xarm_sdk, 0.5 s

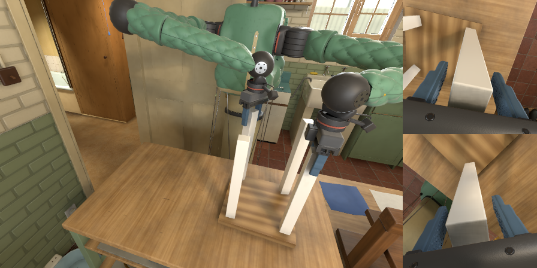R 542 155 348, -1 0 -100, 89 -45 -1, 60. L 723 372 349, 0 0 -100, 100 8 0, 60. Camera 1242 252 700, -78 -34 -53, -41 91 3
right.set_servo_cartesian([541.7, 155.5, 348.3, -179.6, 0.0, 63.3])
right.set_gripper_position(463)
left.set_servo_cartesian([723.3, 372.3, 349.1, -179.9, 0.2, 94.4])
left.set_gripper_position(463)

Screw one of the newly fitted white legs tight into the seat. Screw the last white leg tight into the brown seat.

right.set_servo_cartesian([542.5, 155.0, 348.5, -179.5, 0.1, 125.9])
left.set_servo_cartesian([723.0, 372.7, 349.5, -179.9, 0.1, 156.8])
